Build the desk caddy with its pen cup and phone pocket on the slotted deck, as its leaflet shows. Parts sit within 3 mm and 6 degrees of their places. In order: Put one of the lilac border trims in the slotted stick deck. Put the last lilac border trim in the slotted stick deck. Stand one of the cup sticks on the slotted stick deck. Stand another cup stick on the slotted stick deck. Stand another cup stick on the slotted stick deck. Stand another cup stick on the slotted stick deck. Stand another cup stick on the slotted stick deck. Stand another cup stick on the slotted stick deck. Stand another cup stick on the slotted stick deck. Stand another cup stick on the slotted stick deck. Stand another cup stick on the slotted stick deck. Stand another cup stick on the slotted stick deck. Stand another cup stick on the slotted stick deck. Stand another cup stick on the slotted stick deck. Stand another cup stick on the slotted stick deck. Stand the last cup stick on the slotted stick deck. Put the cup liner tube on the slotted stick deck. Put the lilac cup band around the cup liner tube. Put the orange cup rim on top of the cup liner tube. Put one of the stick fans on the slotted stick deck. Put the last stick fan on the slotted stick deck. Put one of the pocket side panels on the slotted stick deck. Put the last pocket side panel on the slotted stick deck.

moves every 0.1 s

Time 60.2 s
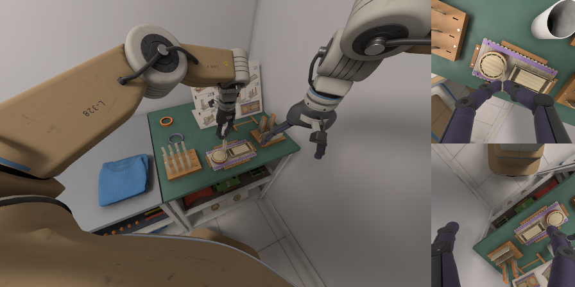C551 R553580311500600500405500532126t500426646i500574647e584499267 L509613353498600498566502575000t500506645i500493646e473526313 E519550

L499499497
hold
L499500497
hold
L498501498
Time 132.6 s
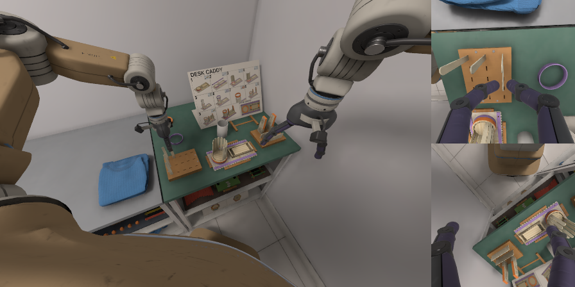C551 R553580311500600500405500532126t500426646i500574647e584499267 L452618344500600500462500592007t500512646i500488647e411522320 E519550

Lt500495500i500505500
Lt500495500i500505500
Lt500495500i500505500
L500495498t500498499i500505498
L500490498t500495496i500511494
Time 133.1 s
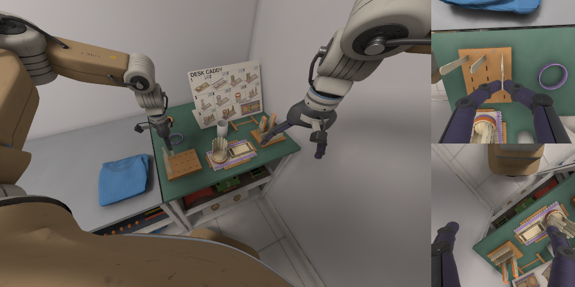C551 R553580311500600500405500532126t500426646i500574647e584499267 L452618344500600500462500592000t500507647i500492648e411522320 E519550

L502484499t500491494i500516491
L505479500t500490495
L507482501t500489495i500514493
L509490502
L508497501
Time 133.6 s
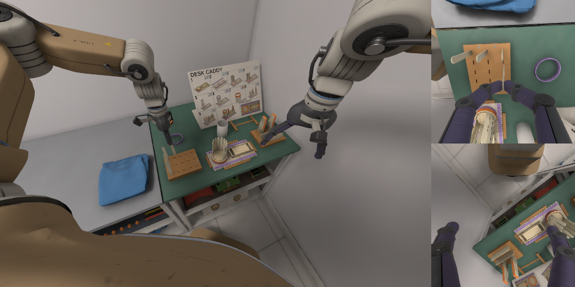C551 R553580311500600500405500532126t500426646i500574647e584499267 L454611345500600500462500592000t500507645i500494646e412518319 E519550

hold
hold
L500498498
hold
L504498498
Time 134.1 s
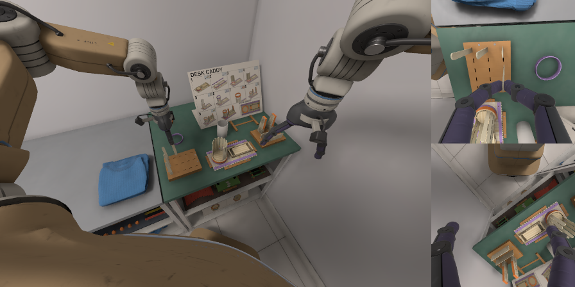C551 R553580311500600500405500532126t500426646i500574647e584499267 L455611345500600500462500592000t500507645i500494646e413518319 E519550

L510498498500501500500
L520499497500503500500
L532499495500505500500
L543498494500506499500
L547498493500506499500
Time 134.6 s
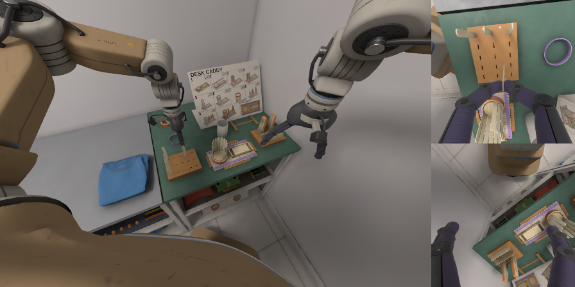C551 R553580311500600500405500532126t500426646i500574647e584499267 L468611344500600500468500595000t500507645i500494646e424518322 E519550

L548498493499506500500
L549498493499507500500e548500500
L549499493500507499500e548501497
L550498493500507499500
L546499493500506499500
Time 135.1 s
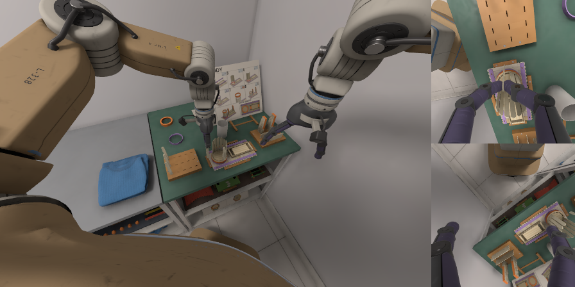C551 R553580311500600500405500532126t500426646i500574647e584499267 L494610341500600498480502598000t500507645i500494646e448519321 E519550

L538501494500504499500
L526503496
L512504498
hold
L499500499
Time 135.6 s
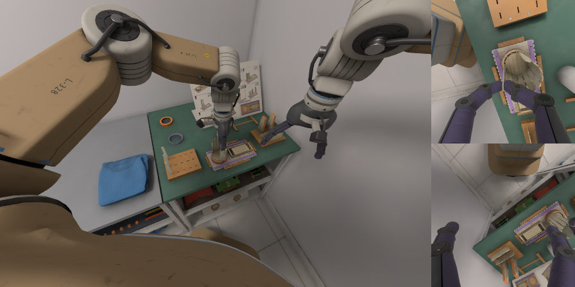C551 R553580311500600500405500532126t500426646i500574647e584499267 L506612339500600498483503599000t500507645i500494646e459522319 E519550

hold
hold
hold
hold
L498499498
hold
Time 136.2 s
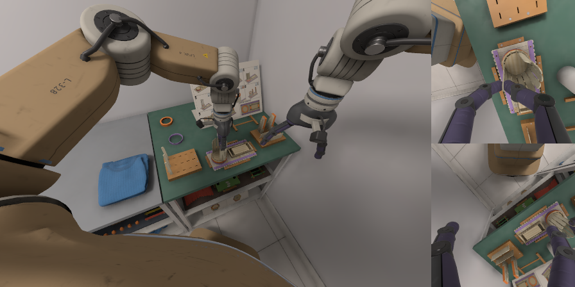C551 R553580311500600500405500532126t500426646i500574647e584499267 L506612339501600498483502599000t500507645i500494646e459522319 E519550

hold
L499499499
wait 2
L499500498
L499501498
L499502498
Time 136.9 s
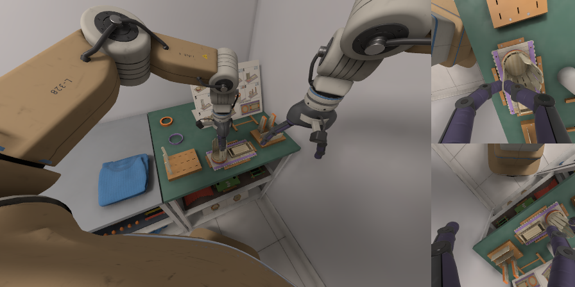C551 R553580311500600500405500532126t500426646i500574647e584499267 L506613339501600498483502599000t500507645i500494646e459522319 E519550

L500503498
L500506499
L499508499
L499510499
L499509498
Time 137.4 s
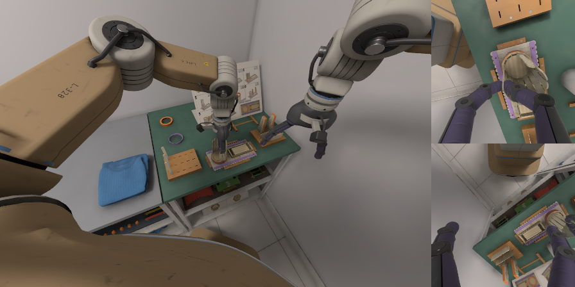C551 R553580311500600500405500532126t500426646i500574647e584499267 L506618339501600498483502599000t500507645i500494646e459525320 E519550

L499505498
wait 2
L500499499
hold
Lt500493497i500511495
Lt500497499i500504499
Lt500501500i500499500
L499498499t500503500i500497500
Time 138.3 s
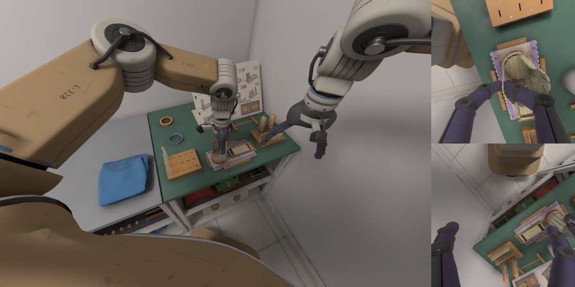C551 R553580311500600500405500532126t500426646i500574647e584499267 L506619339501600498483502599000t500508645i500493646e459526320 E519550

L499496499t500505500i500495500
L499491498t500507500i500493500
L497486497500499501500t500505500
L485484494501497501500i500497500
L471485490501495500500i500499500
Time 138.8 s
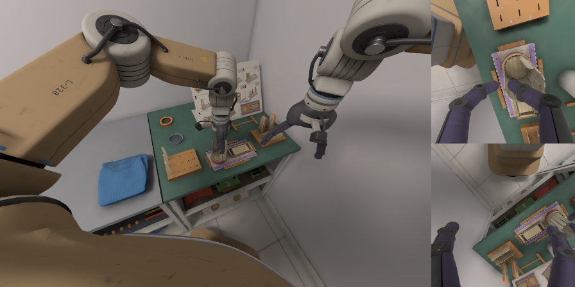C551 R553580311500600500405500532126t500426646i500574647e583499267 L503614338500600498481502598013t500515645i500486646e456522320 E519550

L459489487500494500500
L454496485500495500500t500500501e455493506
L452499484500495500500
L451499483500495501500
L452499483500495501500
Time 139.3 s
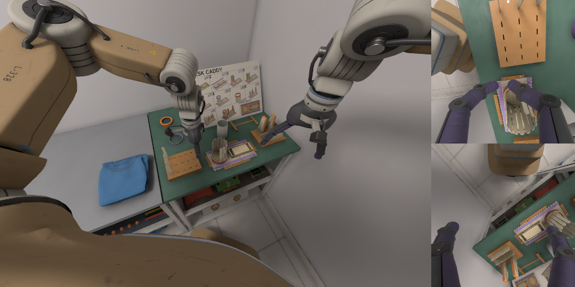C551 R553580311500600500405500532126t500426646i500574647e584499267 L480612331501600500472500596013t500515646i500486646e431519323 E519550

L452499484500495501500
L452499484499495501500
L454500484499495501500
L464507487500496501500e468505491
L477514491500497501500e483507495
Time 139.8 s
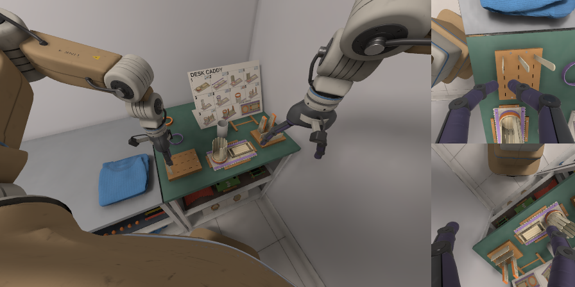C551 R553580311500600500405500532126t500426646i500574647e584499267 L456613324500600500463500593013t500515646i500486646e408520318 E519550

L489514495
L497509498
L500504499
hold
hold
